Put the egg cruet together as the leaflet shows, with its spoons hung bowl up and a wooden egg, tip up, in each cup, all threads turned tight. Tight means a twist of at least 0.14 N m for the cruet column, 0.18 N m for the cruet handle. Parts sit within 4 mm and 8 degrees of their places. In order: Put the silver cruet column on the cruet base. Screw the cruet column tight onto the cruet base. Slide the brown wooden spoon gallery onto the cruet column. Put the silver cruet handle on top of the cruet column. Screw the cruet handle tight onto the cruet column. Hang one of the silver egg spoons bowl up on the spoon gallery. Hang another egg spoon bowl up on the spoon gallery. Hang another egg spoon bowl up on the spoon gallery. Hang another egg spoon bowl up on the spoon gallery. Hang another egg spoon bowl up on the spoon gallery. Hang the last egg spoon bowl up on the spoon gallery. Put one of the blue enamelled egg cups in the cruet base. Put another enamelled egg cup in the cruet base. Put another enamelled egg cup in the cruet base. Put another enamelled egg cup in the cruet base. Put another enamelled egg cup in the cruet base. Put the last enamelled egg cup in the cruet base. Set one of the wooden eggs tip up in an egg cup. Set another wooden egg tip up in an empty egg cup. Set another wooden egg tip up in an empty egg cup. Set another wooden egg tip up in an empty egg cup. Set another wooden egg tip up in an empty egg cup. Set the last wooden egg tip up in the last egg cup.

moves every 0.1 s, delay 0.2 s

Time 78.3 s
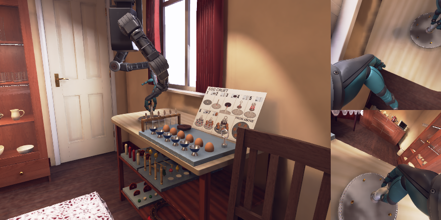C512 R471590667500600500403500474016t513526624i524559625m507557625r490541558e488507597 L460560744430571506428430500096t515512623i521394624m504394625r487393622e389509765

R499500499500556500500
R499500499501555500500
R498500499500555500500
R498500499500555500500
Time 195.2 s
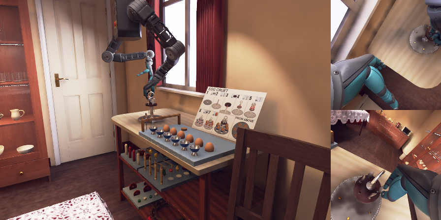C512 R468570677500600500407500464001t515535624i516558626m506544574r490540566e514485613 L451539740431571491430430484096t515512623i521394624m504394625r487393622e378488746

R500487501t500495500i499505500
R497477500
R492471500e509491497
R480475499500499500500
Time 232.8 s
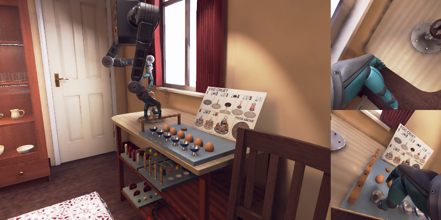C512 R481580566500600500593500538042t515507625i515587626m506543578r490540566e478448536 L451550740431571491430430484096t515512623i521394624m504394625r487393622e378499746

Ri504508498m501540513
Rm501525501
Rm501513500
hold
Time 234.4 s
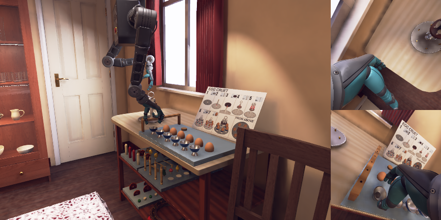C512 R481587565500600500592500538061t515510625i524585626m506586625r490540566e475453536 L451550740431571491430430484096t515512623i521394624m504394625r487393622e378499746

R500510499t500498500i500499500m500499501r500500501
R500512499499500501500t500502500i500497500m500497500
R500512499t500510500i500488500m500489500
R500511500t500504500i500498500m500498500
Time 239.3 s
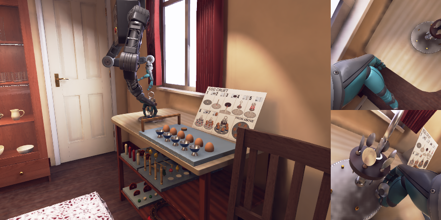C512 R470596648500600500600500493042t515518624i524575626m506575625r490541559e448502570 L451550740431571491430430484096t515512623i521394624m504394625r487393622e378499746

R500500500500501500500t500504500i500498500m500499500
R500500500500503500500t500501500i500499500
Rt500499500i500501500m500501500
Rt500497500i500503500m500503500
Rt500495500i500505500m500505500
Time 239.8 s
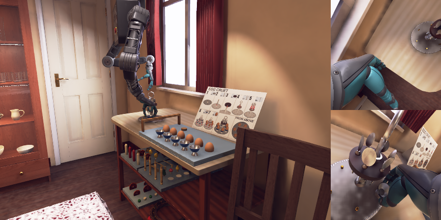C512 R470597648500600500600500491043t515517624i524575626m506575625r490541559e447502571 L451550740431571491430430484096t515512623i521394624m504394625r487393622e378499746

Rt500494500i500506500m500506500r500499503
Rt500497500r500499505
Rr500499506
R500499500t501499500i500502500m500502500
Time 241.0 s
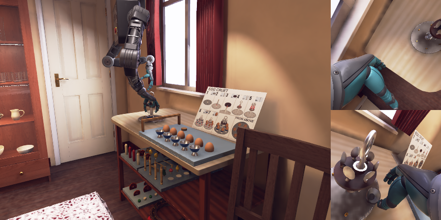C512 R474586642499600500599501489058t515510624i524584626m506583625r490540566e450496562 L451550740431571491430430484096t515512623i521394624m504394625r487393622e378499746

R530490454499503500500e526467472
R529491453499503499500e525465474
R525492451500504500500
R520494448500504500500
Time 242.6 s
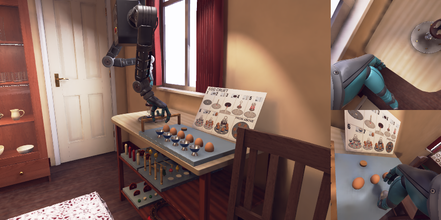C512 R491583556500600500596500471059t515510624i524584626m506583625r490540566e475450536 L451550740431571491430430485096t515512623i521394624m504394625r487393622e378499746

R500508497
hold
hold
hold
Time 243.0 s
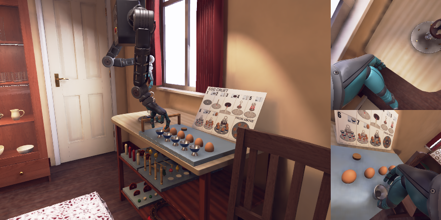C512 R490589549500600500595500469059t515510624i524584626m506583625r490540566e472454536 L451550740431571491430430484096t515512623i521394624m504394625r487393622e378499746

R501503500
R501506500
R501510500
R501512500t500506500i500495500m500494500
R501511500t500512500i500488500m500488500
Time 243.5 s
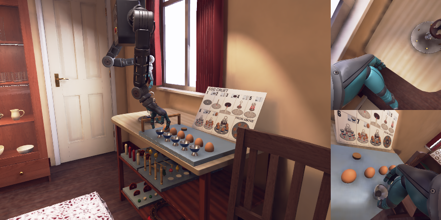C512 R490590549500600500595500469059t515510624i524584626m506583625r490540566e472455536 L451550740431571491430430485096t515512623i521394624m504394625r487393622e378499746

R500508500t500503500i500499500m500499500
R500504500t500506499i500498499m500498499r500501498
Rt500505499i499499499m500499499r500500497
Rt500506499i500496499m500496499r500500497
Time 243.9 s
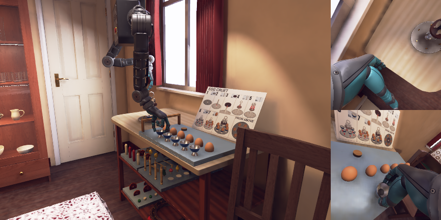C512 R491594549500600500595500469045t515516625i524577626m506576626r490540566e469459537 L451550740431571491430430484096t515512623i521394624m504394625r487393622e378499746

Ri500497500m500497500r500500497
R500500500r500500497
Rr500501498
Rt500505500m500497500r500501498
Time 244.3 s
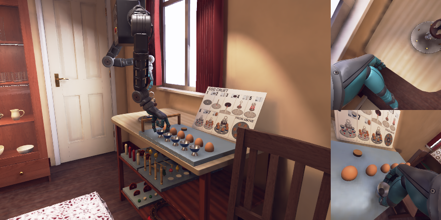C512 R491595549500600500595500469042t515519624i524577625m506576625r490540562e469459537 L451550740431571491430430484096t515512623i521394624m504394625r487393622e378499746

Ri500497500
R500499500
R500494501
R500486503500499500500
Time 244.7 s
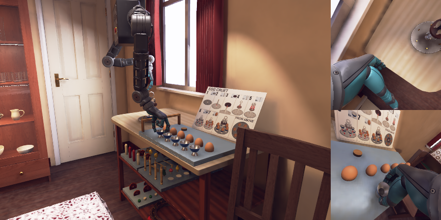C512 R491595549500600500595500469042t515519624i524576625m506576625r490541559e469459537 L451550740431571491430430484096t515512623i521394624m504394625r487393622e378499746

R500476509500495500500
R499469519500491500500
R498469533500486500500
R497473545501483500500
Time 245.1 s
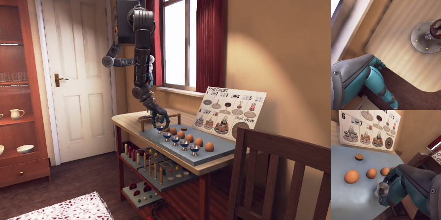C512 R491587552500600500597500474042t515519624i524576626m506576625r490541559e472455536 L451550740431571491430430485096t515512623i521394624m504394625r487393622e378499746

R497477552501481500500
R497479554500481500500
R497483555500481500500
R497487556501482500500t501506499m500497499
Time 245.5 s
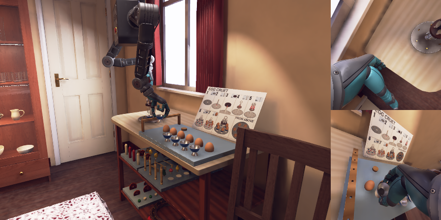C512 R490577568500600500600500495042t515519624i524576626m506576625r490541559e478447536 L451550740431571491430430484096t515512623i521394624m504394625r487393622e378499746

R497493557501482500500
R497499557501481500500
R497505557501481500500
R497509556501481500500e488533507
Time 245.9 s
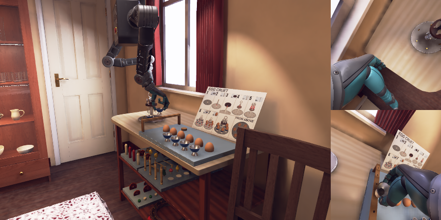C512 R489572594500600499597500524042t515519624i524576626m506575625r490541559e477449536 L451550740431571491430430484096t515512623i521394624m504394625r487393622e378499746

R496513556501482500500
R497515556500481500500
R496515556500481500500
R497515555501481500500
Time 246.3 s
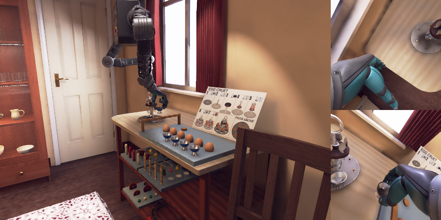C512 R489576618500600500587500549042t515519624i524576626m506575625r490541559e471463539 L451550740431571491430430484096t515512623i521394624m504394625r487393622e378499746

R497515555501482500500
R497516553500482500500
R497519547500483500500e511533528
R497522538501485500500
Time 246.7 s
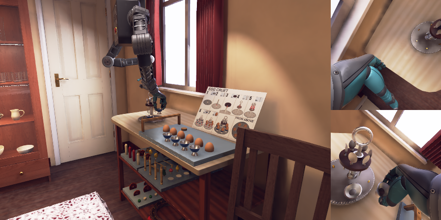C512 R488583641500600500571500571042t515519624i524576626m506575625r490541559e469480547 L451550740431571491430430484096t515512623i521394624m504394625r487393622e378499746

R498520523501490500500
R498515511500495501500
R500508503
R501503501
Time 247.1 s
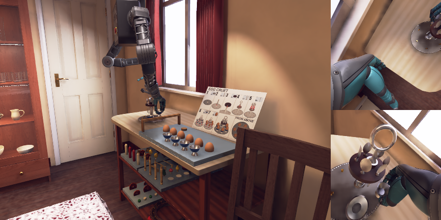C512 R487591654500600500557500582042t515519624i524576626m506575625r490541559e472492558 L451550740431571491430430484096t515512623i521394624m504394625r487393622e378499746

hold
hold
R501502500
R502505500
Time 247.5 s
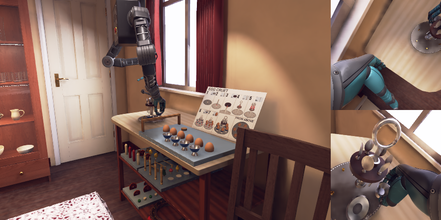C512 R487593655500600500556500583042t515519624i524576626m506575625r490541559e473493559 L451550740431571491430430484096t515512623i521394624m504394625r487393622e378499746

R502507500
R501508500
R500508499
R500506499
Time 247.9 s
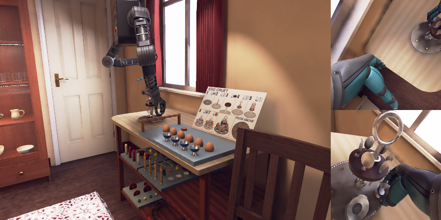C512 R488595655500600500556500583042t515519624i524576626m506575625r490541559e472494560 L451550740431571491430430484096t515512623i521394624m504394625r487393622e378499746

R500503500
hold
Ri499496499
hold
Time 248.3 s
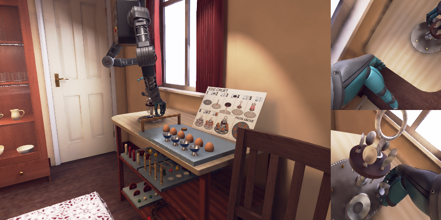C512 R488597655500600500556500583041t515519624i524576626m506575625r490541559e472495561 L451550740431571491430430484096t515512623i521394624m504394625r487393622e378499746

Rt500504500i499497500
R500500500500501500500t500501500i500499500m500499500
R500500500500503500500t500499500i500501500m500501500
Rt500497500i501504500m500504500
Rt500495500i500506500m500506500
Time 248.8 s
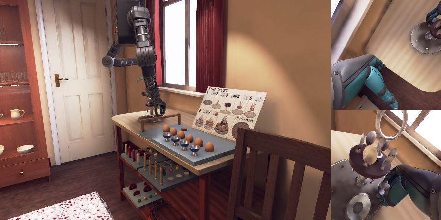C512 R488597655500600500556500583041t515519624i524576625m506575625r490541559e471495561 L451550740431571491430430484096t515512623i521394624m504394625r487393622e378499746

Rt500494500m500506500r500499503
Rr500499505
Rr500499505
R500499500t500497500i500502500m500502500r500500504
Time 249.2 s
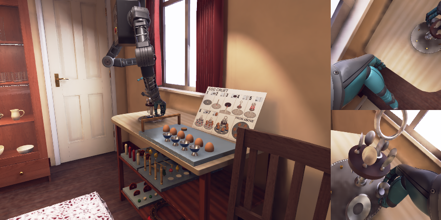C512 R488597655500600500558500581052t515514624i524582625m506581625r490541560e471495561 L451550740431571491430430484096t515512623i521394624m504394625r487393622e378499746

R500494500
R500488498500499500500i500501500
R501479493500496500500
R503473485500492500500
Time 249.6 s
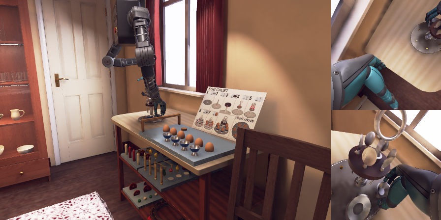C512 R488596655500600500558500581058t515510624i524584625m506583625r490540566e471495561 L451550740431571491430430484096t515512623i521394624m504394625r487393622e378499746

R505475471500488500500
R506482458500484500500
R506487450500482500500
R507489448500481500500
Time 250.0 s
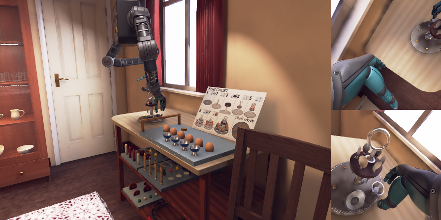C512 R488588651500600500552500586059t515510624i524584625m506584625r490541566e476486553 L451550740431571491430430484096t515512623i521394624m504394625r487393622e378499746

R507491448500481500500
R507491448501482501500
R507492447500482501500
R507493447500482500500
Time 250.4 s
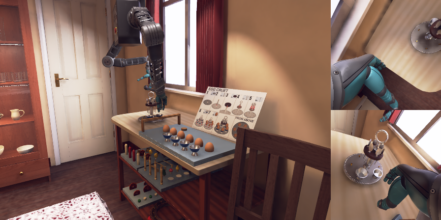C512 R490582630500600499528500596059t515510624i524584625m506584625r490541566e483467543 L451550740431571491430430485096t515512623i521394624m504394625r487393622e378499746

R508495447500481500500
R506498446500481501500
R507500446500481501500
R505501446500482501500
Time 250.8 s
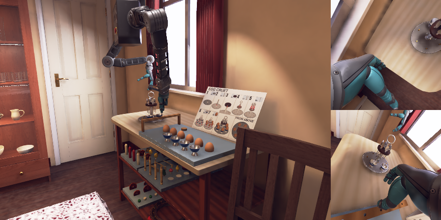C512 R493578606501600500498500600059t515510624i524584625m506584625r490541566e488452539 L451550740431571491430430485096t515512623i521394624m504394625r487393622e378499746

R506502447500482500500
R508503447499481500500
R508504447499481500500
R507505447500482500500
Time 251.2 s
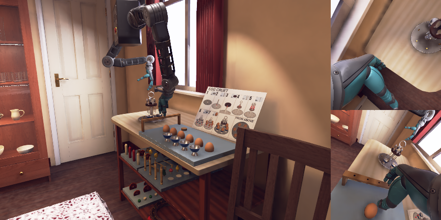C512 R495578583500600501472500596059t515510624i524584625m506584625r490541566e487446538 L451550740431571491430430485096t515512623i521394624m504394625r487393622e378499746

R506506447500482501500
R507506447500481501500
R508506448500481500500
R507507449499482500500
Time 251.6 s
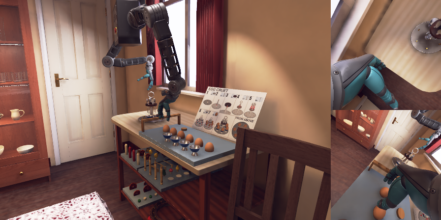C512 R497580561500600501447500585059t515510624i524584625m506584625r490541566e487448539 L451550740431571491430430485096t515512623i521394624m504394625r487393622e378499746

R506512455499483500500
R505516464499486500500
R503517478500491500500
R501514489499496500500
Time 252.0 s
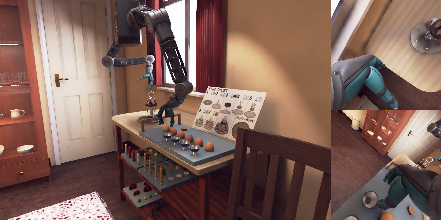C512 R500583540500600500427500568059t515510624i524584625m506584625r490541566e490455541 L451550740431571491430430485096t515512623i521394624m504394625r487393622e378499746

R500508496
hold
hold
hold
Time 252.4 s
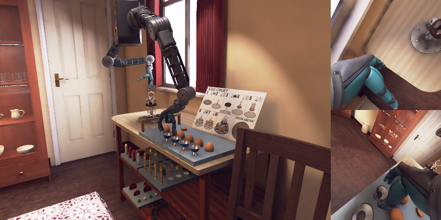C512 R500589533500600500421500562059t515510624i524584625m506584625r490541566e491462544 L451550740431571491430430484096t515512623i521394624m504394625r487393622e378499746

R501502501
R502505502
R502509503
R501512503t500506500i500494500m500494500
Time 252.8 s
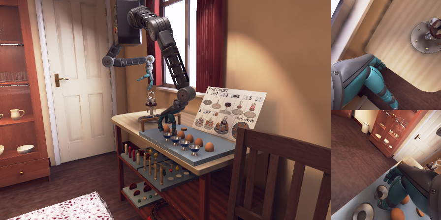C512 R501589533500600500421500562059t515510624i524584625m506584625r490541566e491462544 L451550740431571491430430484096t515512623i521394624m504394625r487393622e378499746

R501510501t500502500i500499500m500498500
R500507500t500506500i500497500m500498500r500500499
Ri500495500m500496500r500499500
Rt500504500i500495500
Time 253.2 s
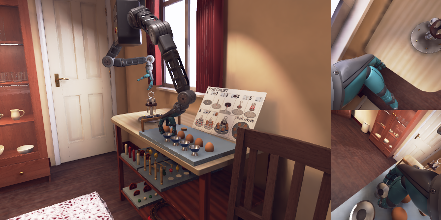C512 R501593534500600500421500562052t515513624i524580625m506580625r490541566e492467547 L451550740431571491430430484096t515512623i521394624m504394625r487393622e378499746

R501500500t500504500i500495500m500495500r500500501
Rt500499500i499500500m500495500
Rt500500499i500499500m499500500
Rt500505499i500497499m500499499r500500499
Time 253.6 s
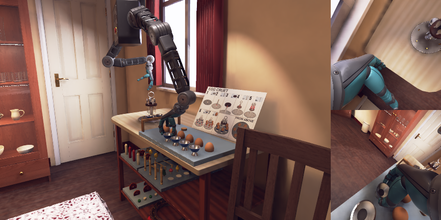C512 R501594534500600500421500562045t515516625i524576626m506576625r490540566e492468547 L451550740431571491430430484096t515512623i521394624m504394625r487393622e378499746

Rt500508499r500500497
Rt500506500m500498500
R500499500r500500497
R500494501i499497500m500497500r500500497
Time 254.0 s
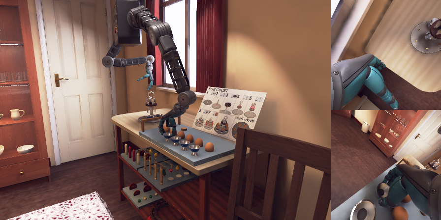C512 R501594534500600500421500562044t515517624i524576625m506576625r490540564e492468547 L451550740431571491430430484096t515512623i521394624m504394625r487393622e378499746

R500486503t501505499i499496500m500497499r500500497
R500477510501501500500r500501498
R500472520501502500500
R500475536500503500500
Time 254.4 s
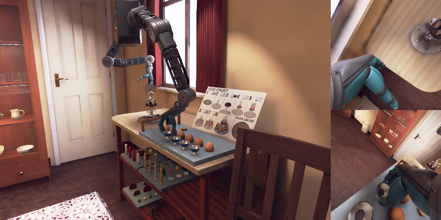C512 R501590535500600499421500562044t515517624i524576625m506575625r490540561e492464546 L451550740431571491430430484096t515512623i521394624m504394625r487393622e378499746

R500481548500505500500t501506500m500498500r500501499
R500485555500505500500
R500486556500505500500
R500487556501505500500
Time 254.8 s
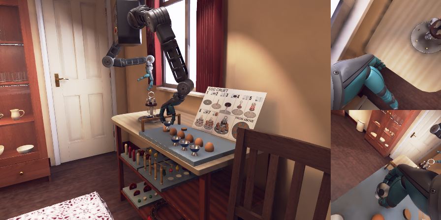C512 R502581551500600500425500566044t515517624i524576625m506575625r490542560e490452540 L451550740431571491430430484096t515512623i521394624m504394625r487393622e378499745

R500487556501505500500
R500487556500505500500
R500487556500506500500
R500490557501506500500
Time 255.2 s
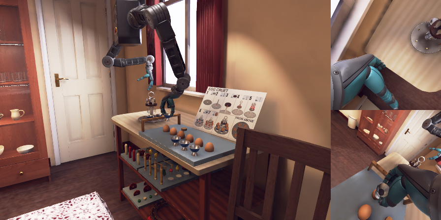C512 R502576572500600500429500570043t515517624i524576625m506575625r490542559e489448539 L451550740431571491430430484096t515512623i521394624m504394625r487393622e378499746

R499493557501505500500
R500497558501505500500
R500500558500505500500
R500504557500505500500
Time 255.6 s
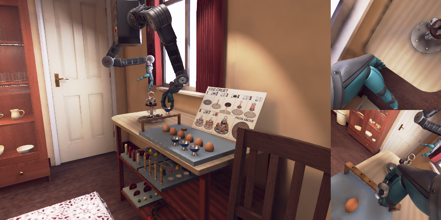C512 R503571598500600500435500576043t515517624i524576625m506575625r490542559e491450540 L451550740431571491430430484096t515512623i521394624m504394625r487393622e378499746

R499507557500505500500e519525519
R500510556500505500500
R500511556500505500500
R499512556500505500500
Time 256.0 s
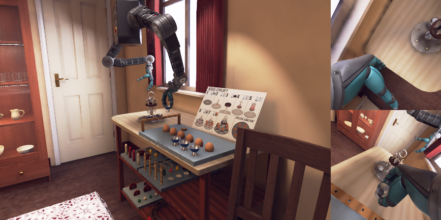C512 R503574622500600500441500581043t515517624i524576625m506575625r490542559e498459546 L451550740431571491430430484096t515512623i521394624m504394625r487393622e378499746

R499512556501505500500
R496512556501505500500
R491512555500506499500
R481512552500506499500e509526534
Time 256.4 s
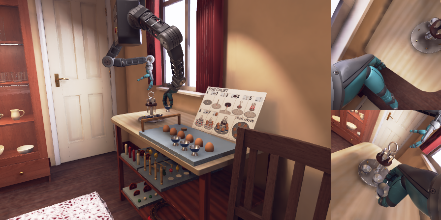C512 R504579646500600500447500585043t515517624i524576625m506575625r490542559e505472558 L451550740431571491430430484096t515512623i521394624m504394625r487393622e378499746

R474513547500505500500
R472518538500504500500
R475522530500504500500
R483521518500503500500
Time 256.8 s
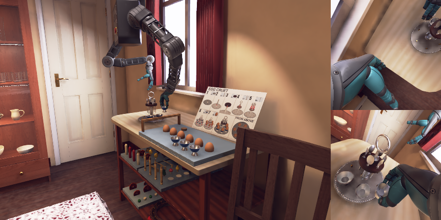C512 R497583665500600500453500588043t515517624i524576625m506575625r490542559e509483572 L451550740431571491430430484096t515512623i521394624m504394625r487393622e378499746

R492516508
R498509501501501499500t499506499
R499503500
hold
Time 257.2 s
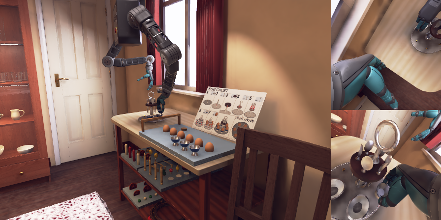C512 R490592674500600500456500590043t515517624i524576625m506575625r490542559e506492580 L451550740431571491430430484096t515512623i521394624m504394625r487393622e378499746

hold
R500501502
R500503504
R500506504t502506500
R500508501
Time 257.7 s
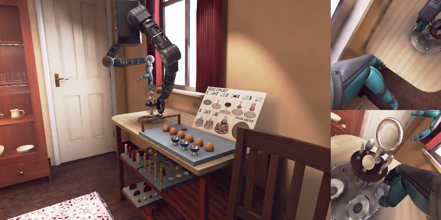C512 R490593674500600500457500590043t514517624i524576625m506575625r490542559e505493580 L451550740431571491430430485096t515512623i521394624m504394625r487393622e378499746

R499508500
R499506500
R500503500
hold
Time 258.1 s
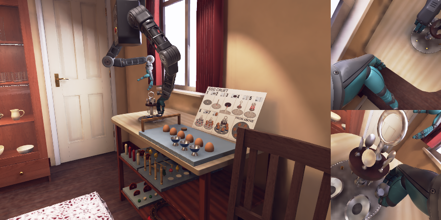C512 R490596675500600500457500590043t515517625i524576625m506575625r490542559e505494582 L451550740431571491430430485096t515512623i521394624m504394625r487393622e378499746

Rt500506499i500496500m500497499
hold
Rt500504500i500497500
R500500500500501500500t500501500i500499500m500499500
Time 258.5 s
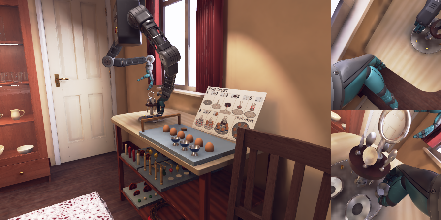C512 R490596675500600500457500590042t516518625i524575625m506575625r490542559e504495583 L451550740431571491430430484096t515512623i521394624m504394625r487393622e378499746

R500500500500502500500t500499500i500501500m500502500
R500500500500502500500t500497500i500504500m500504500
Rt500495500i500506500m500506500
Rt500494500i500506500m500506501r500499503
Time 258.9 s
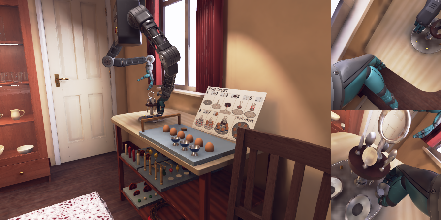C512 R490596675500600500458500591043t515517625i524575626m506574625r490542559e504495582 L451550740431571491430430484096t515512623i521394624m504394625r487393622e378499746

Rt500496500i500503500r500499505
R500499500t500497500i500503500m500503500r500499505
R500494500e504497498
R501487499r500499502e506493495
